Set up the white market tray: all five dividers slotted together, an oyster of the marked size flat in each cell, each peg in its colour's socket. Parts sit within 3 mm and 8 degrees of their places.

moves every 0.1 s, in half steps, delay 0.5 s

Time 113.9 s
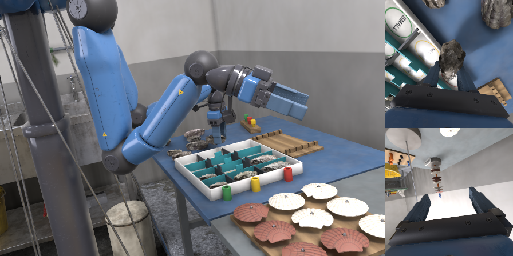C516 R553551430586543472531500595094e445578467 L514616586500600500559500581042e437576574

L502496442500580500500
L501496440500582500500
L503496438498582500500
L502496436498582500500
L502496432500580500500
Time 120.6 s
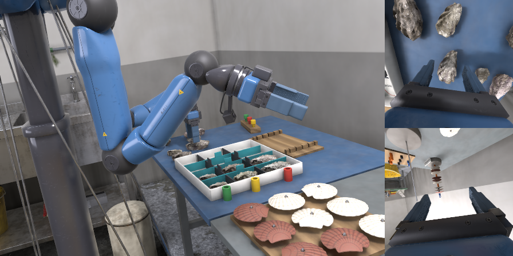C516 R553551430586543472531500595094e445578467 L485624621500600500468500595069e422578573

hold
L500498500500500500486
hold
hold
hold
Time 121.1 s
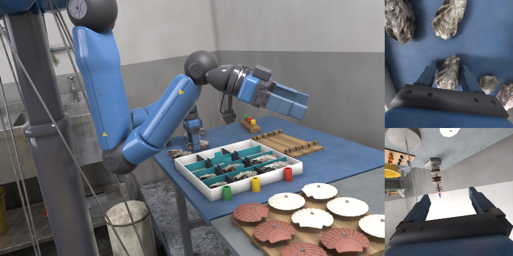C516 R553551430586543472531500595094e445578467 L485630621500600500468500595057e421578573

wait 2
L502478500
L507458492
L528454469
L554458445
L570470427500498500500
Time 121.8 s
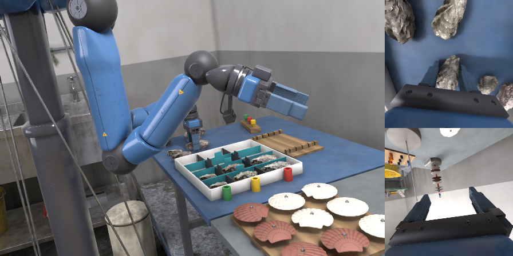C516 R553551430586543472531500595094e445578467 L485630621500600500468500595047e422578573

L578482417
L581490413498498500500
L582492415498496500500
L582490415
L582490415500498498500
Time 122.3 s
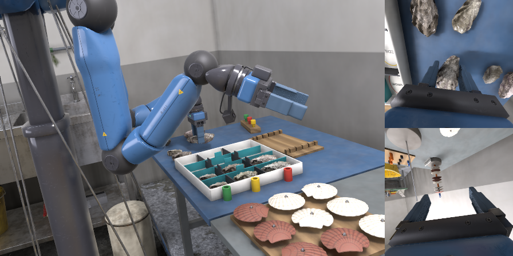C516 R553551430586542472531500595094e445578467 L496620610500600501467500594047e426578575

L582490415500498498500
L580492415
L572496425498498500500
L560500438
L540506458500498498500
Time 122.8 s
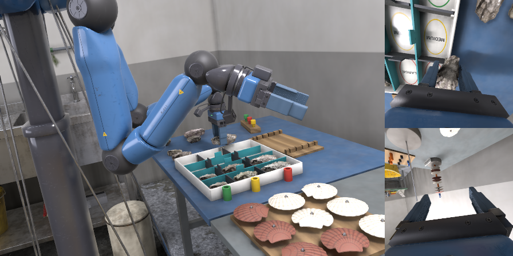C516 R553551430586543472531500595094e445578467 L520617583500600501465499594047e441575574

L522510477
L508506492
hold
hold
hold
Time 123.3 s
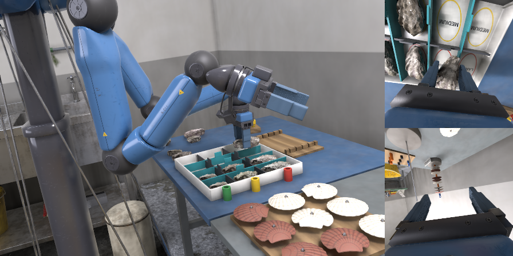C516 R553551430586543472531500595094e445578467 L536617567500600500463500593047e456570570

L500500500
hold
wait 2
L498516500
L498534500
L498540500
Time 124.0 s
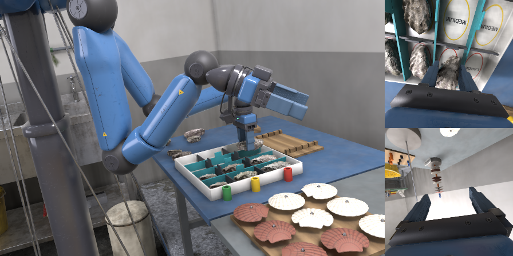C516 R553551430586543472531500595094e445578467 L536618566500600500463500593047e457570570

L500536500
L500528500
L500520500500500500510
L498510500500500500504
hold
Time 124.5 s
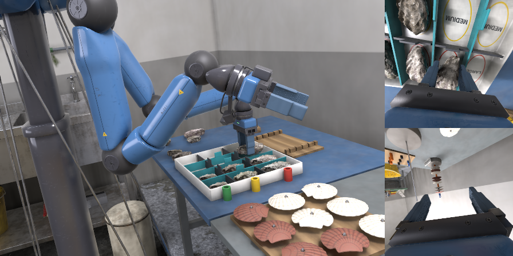C516 R553551430586543472531500595094e445578467 L536625566500600500463500593047e456570570

hold
hold
hold
hold
hold
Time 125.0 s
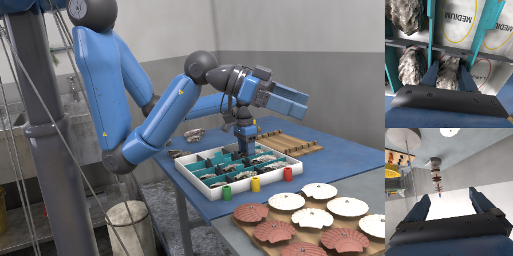C516 R553551430586542472531500595094e445578467 L536629566500600500463500593057e456570570

hold
L500478500
L500454500
L497430507500494500500
L490420521500482500500
L475442555500458500500
L458476589500438500500
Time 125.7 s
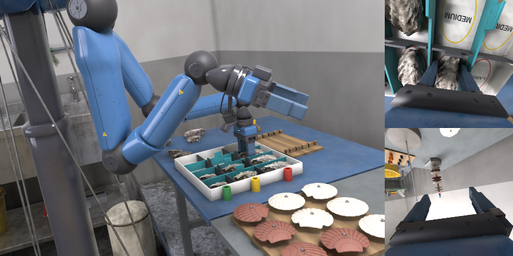C516 R553551430586543472531500595094e445578467 L536627566500600500463500593051e456570570

L451496605500424500500
L451504605500418500518
L456506598500418502500
L458508591500418502500
L460506587500416500500
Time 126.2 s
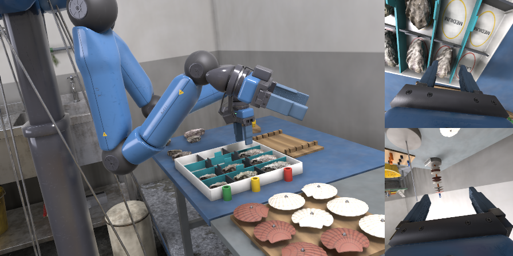C516 R553551430586543472531500595094e445578467 L532612575500600500443500582051e453571573

L461506584502416500500
L461506582502418502500
L461506582500418502500
L463506582500418500500
L463506582502418500500
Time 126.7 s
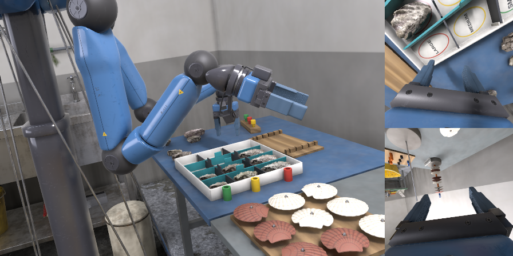C516 R553551430586543472531500595094e445578467 L519613604500600499401500510069e445574580

L463504584502418500500
L462504586500416500500
L460506589500416500500
L458506591502418502500
L456506598502420502500
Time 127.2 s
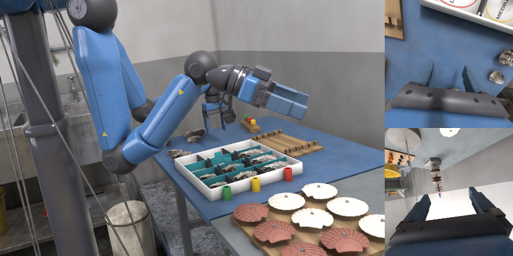C516 R553551430586543472531500595094e445578467 L509615628500600500423500436069e443574586

L454506600500422500500
L456504591500434500500
L463504576502448502500
L475502555502466502500
L484500532502482500500
